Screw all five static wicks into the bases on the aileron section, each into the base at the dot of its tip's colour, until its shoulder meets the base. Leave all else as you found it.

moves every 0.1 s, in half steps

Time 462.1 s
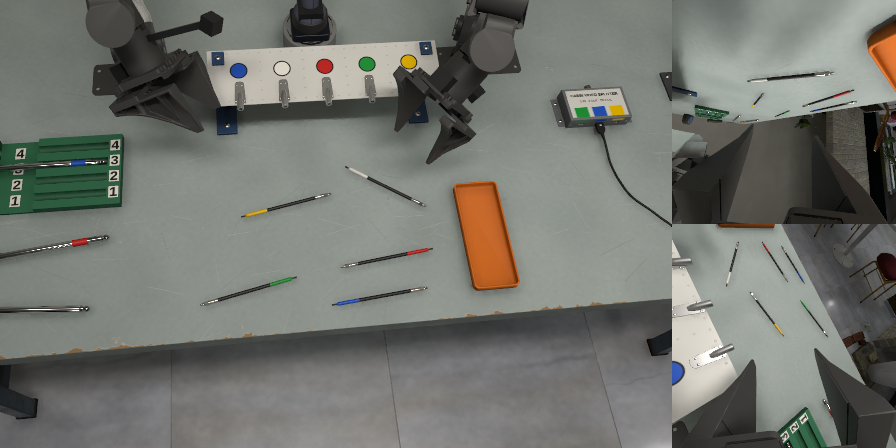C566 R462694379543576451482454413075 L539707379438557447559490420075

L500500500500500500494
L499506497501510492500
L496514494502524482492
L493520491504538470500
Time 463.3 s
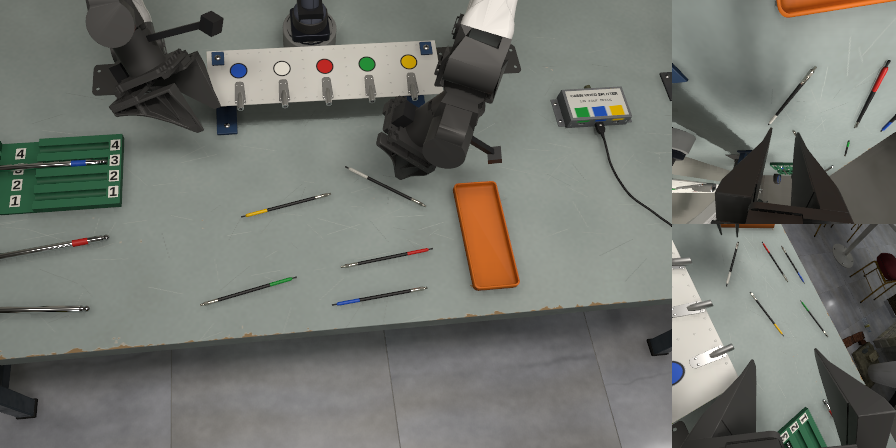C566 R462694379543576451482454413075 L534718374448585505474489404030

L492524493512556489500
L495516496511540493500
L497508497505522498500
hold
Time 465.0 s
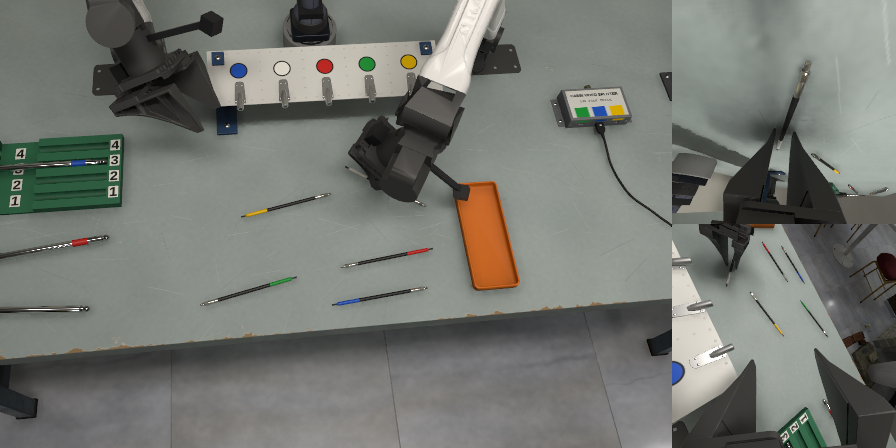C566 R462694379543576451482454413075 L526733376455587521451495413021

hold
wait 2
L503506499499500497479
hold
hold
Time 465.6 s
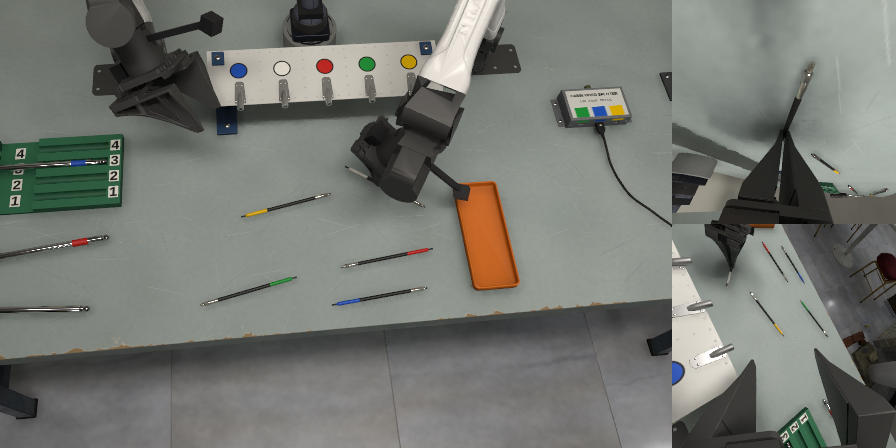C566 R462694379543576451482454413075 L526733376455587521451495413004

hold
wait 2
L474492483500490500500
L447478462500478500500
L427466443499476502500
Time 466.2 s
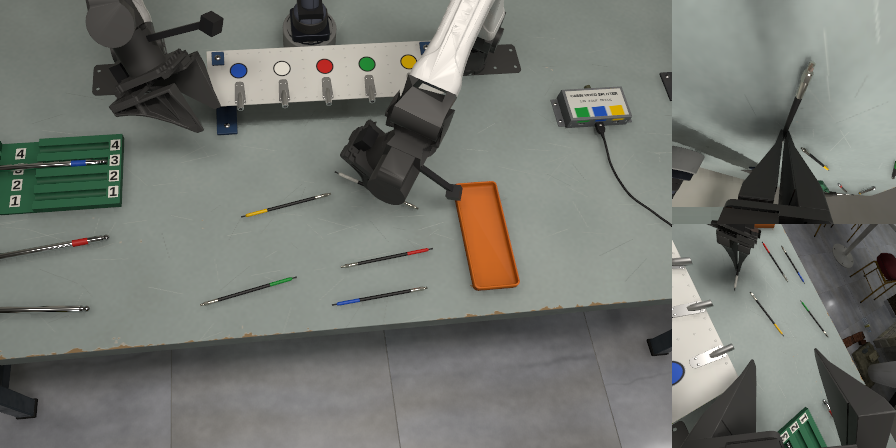C566 R462694379543576451482454413075 L520731372453587518458496409004

L422466432499476502500
L428472428502462501500
L437480431502444501500
L444492436501432503500
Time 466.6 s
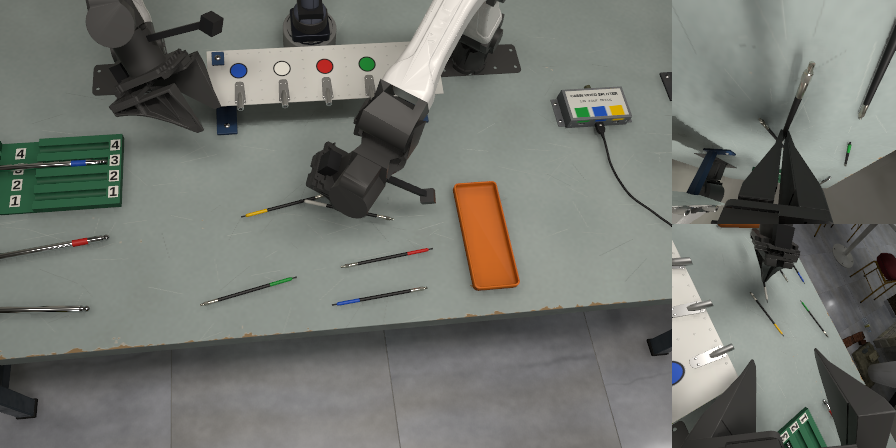C566 R462694379543576451482454413075 L508726359449586504484496401004

L453502441501436503500
L464518458501452503500
L479528476501472503500
L491532488500486500500
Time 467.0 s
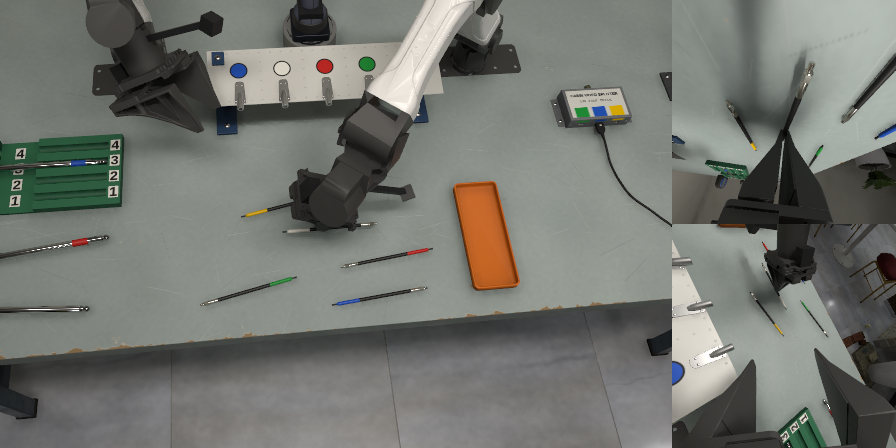C566 R462694379543576451482454413075 L502729352449585491512496401004

L496526494500496500516
L499516497
L500504500500500500511
L500482500
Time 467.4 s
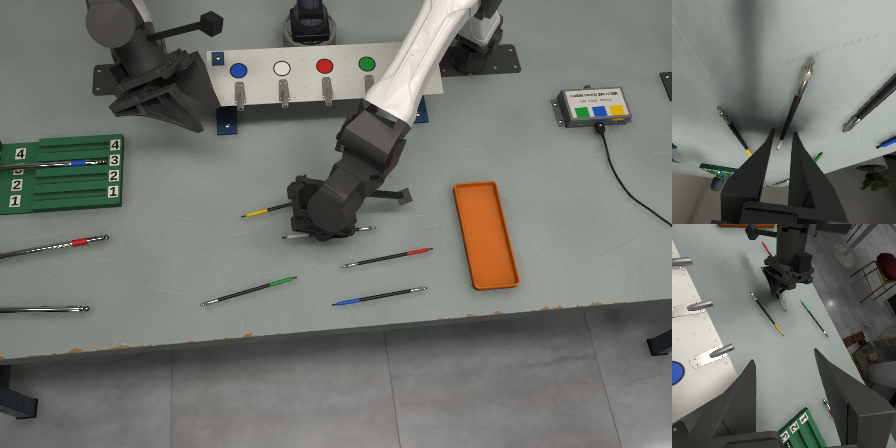C566 R462694379543576451482454413075 L502731352449585490513496401024

L502462501500500500506
L520444503
L533440507
L530458506
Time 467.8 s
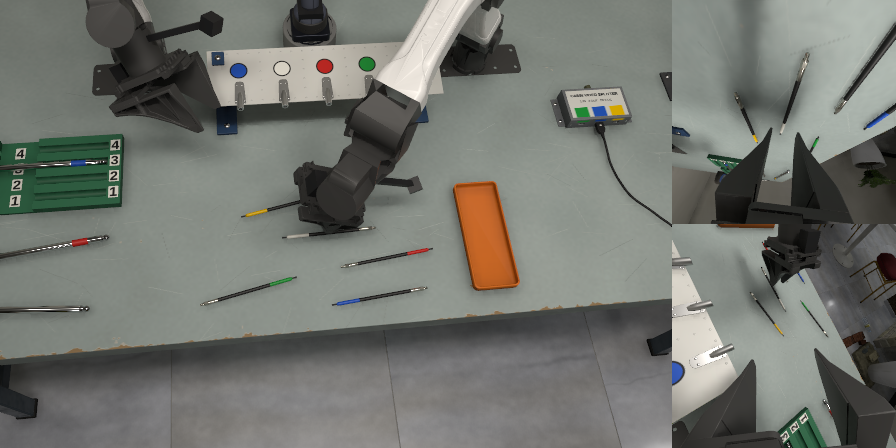C566 R462694379543576451482454413075 L505722352449585490513496401030

L516480503
hold
hold
R464492494 L462502512500492500500
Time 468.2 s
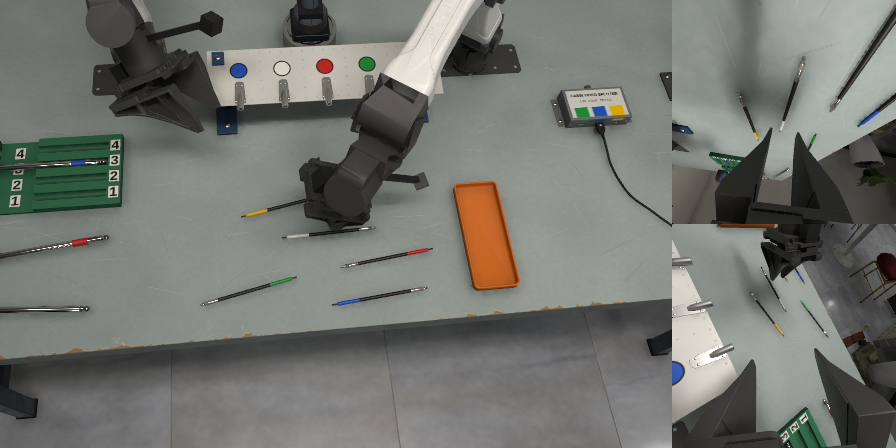C566 R462694379543576451482454413075 L506721353449586490514496401030

R430486488 L425504527502484501500
R410480485 L401508533501480503500
R407478487 L397512534501480503500
R413478489 L401512533499486502500
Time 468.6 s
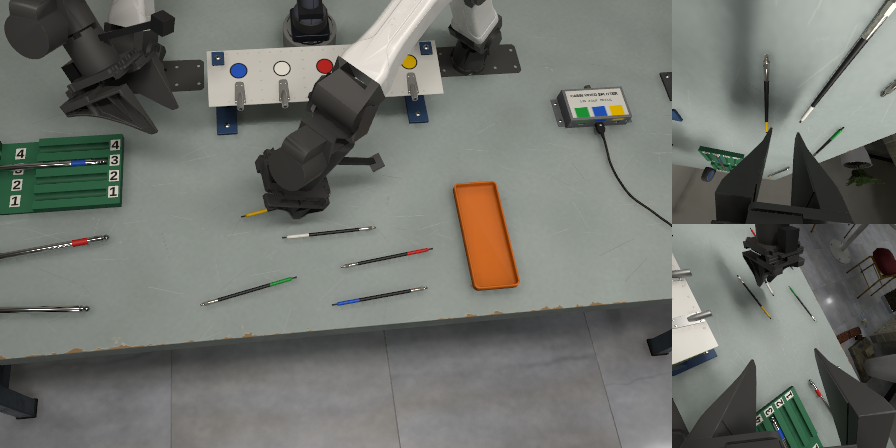C566 R446691376542576451482454413075 L488722359450585484526497403030

R425480491 L410510532500490500500
R453488494 L441506522
R479494499 L473502510
hold
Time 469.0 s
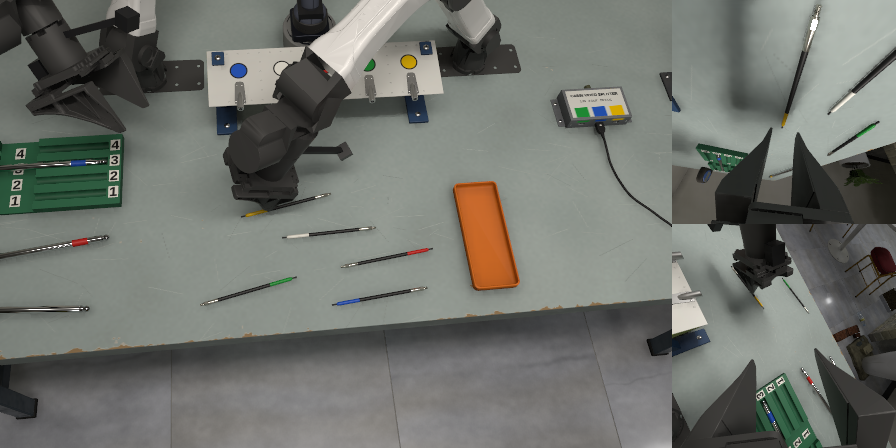C566 R437689375543576451482454413075 L479723362450585483528497404030

hold
hold
L485518495500498500495
L472534490499498502493
L472538488
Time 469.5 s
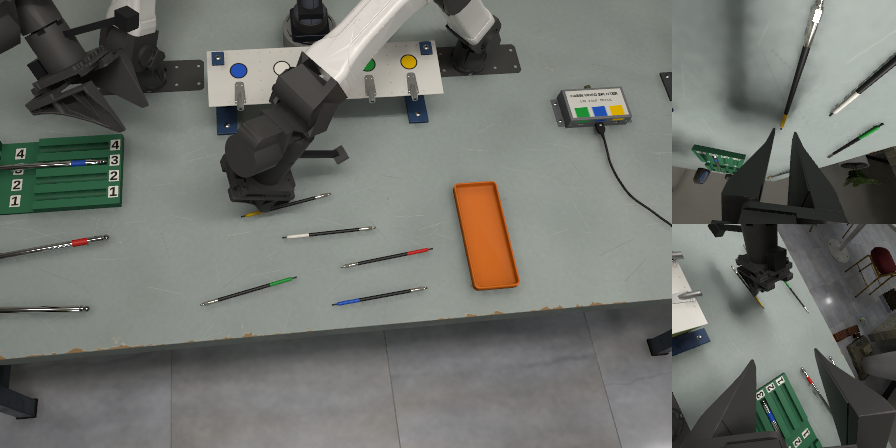C566 R437689375543576451482454413075 L476726362450585482529497404023

L482532491
L491528495
L496524499
hold
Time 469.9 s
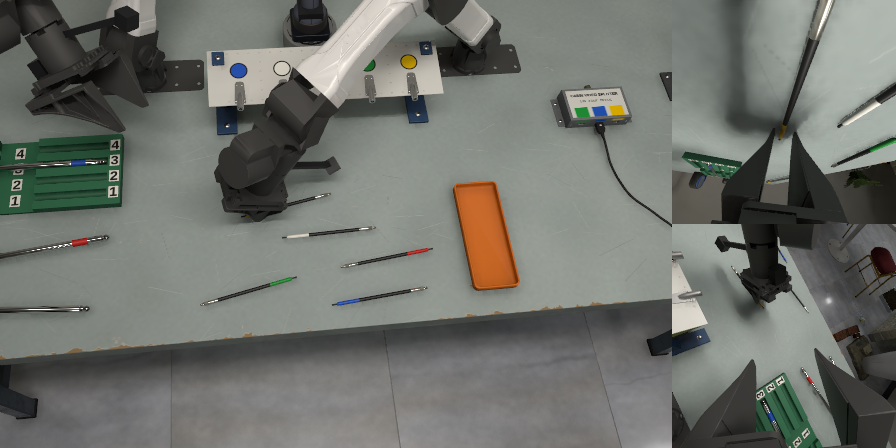C566 R437689375543576451482454413075 L474731361450584482529497404023

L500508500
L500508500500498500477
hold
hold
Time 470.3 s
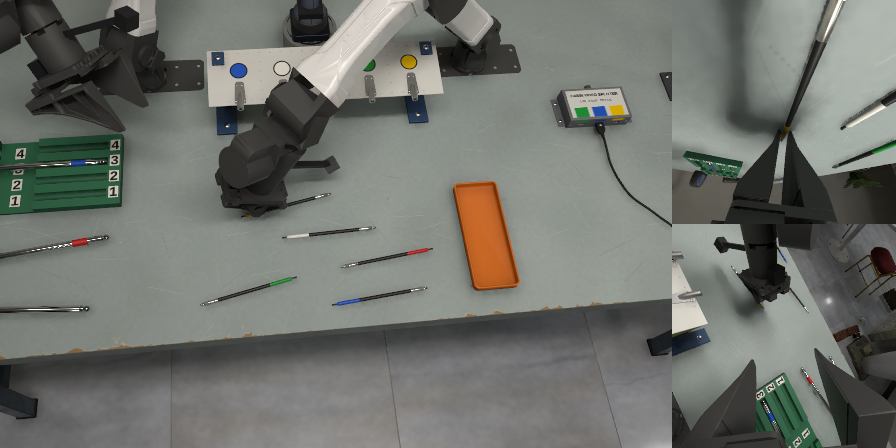C566 R437689375543576451482454413075 L474731361449584482529498404005

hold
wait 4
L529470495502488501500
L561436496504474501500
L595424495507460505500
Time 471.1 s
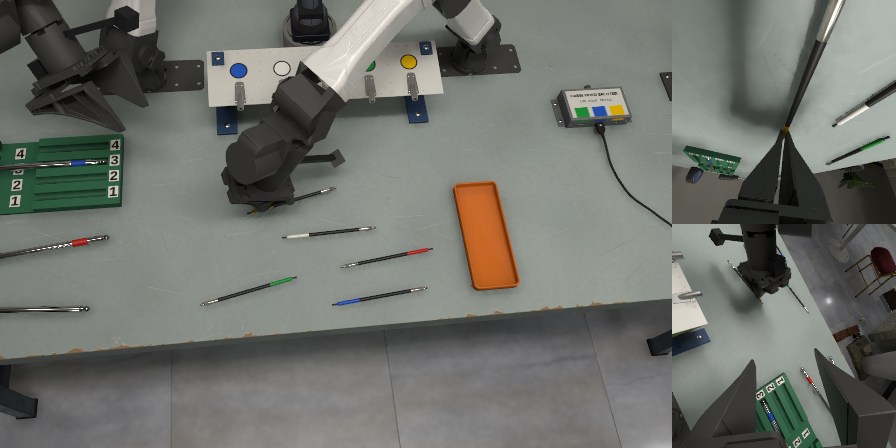C566 R437689375543576451482454413075 L479726361450584480536500407005

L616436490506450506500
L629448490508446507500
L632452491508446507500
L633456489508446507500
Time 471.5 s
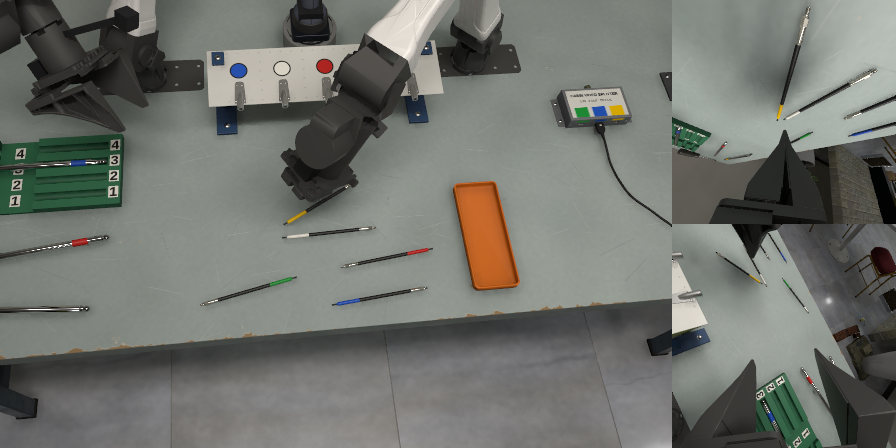C566 R437689375543576451482454413075 L501715359455583468564506424000

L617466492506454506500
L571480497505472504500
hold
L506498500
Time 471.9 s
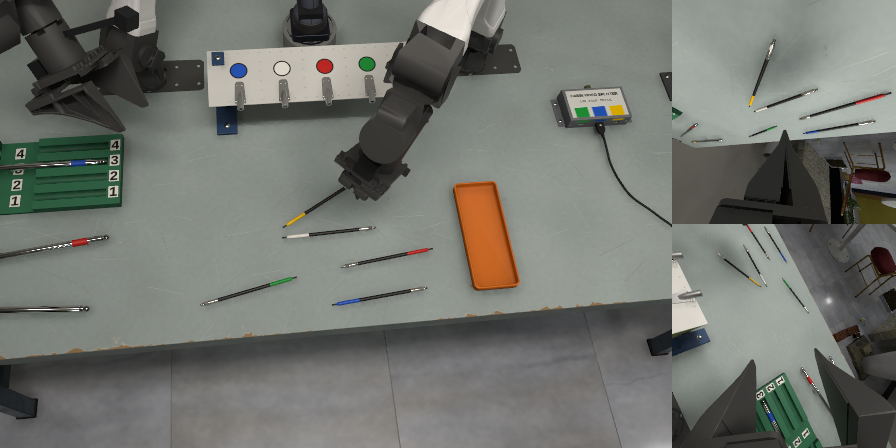C566 R437689375543576451482454413075 L516711358460583462578510438000

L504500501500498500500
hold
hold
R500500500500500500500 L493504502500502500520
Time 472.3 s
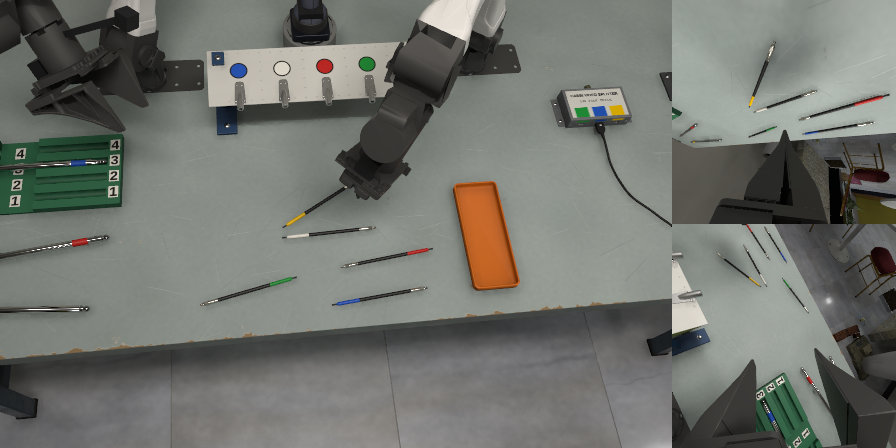C566 R437689375543576451482454413075 L517711358460583462579510439000

L461528514496516494500
L429552528491532488530
L414566533489542488500
L422560528489540488500
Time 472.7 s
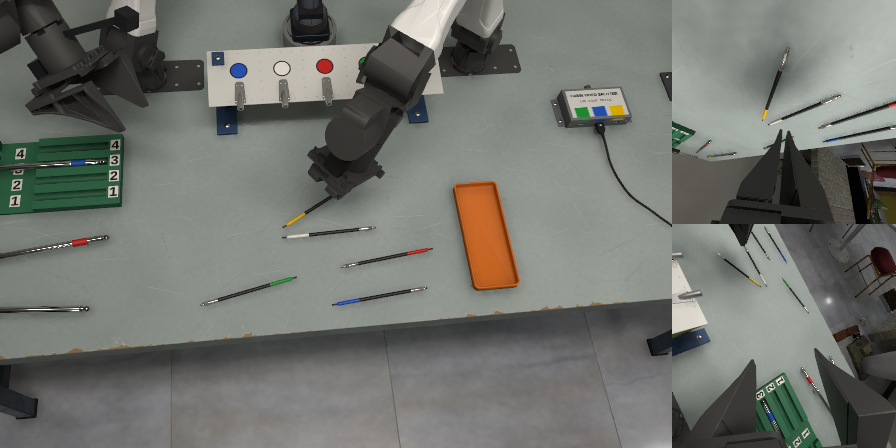C566 R437689375543576451482454413075 L506718362458584465568503427017

L447540519493528491500
hold
hold
hold
